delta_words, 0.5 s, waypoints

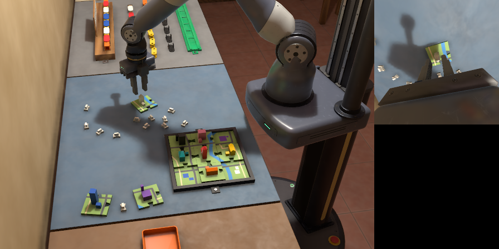R -168 850 1201, 0 100 0, 81 0 59, 27. Base. Camera 1768, 0 64 76, 100 1 0

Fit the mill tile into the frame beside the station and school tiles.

R right 1 down 44 near 1 B500500500
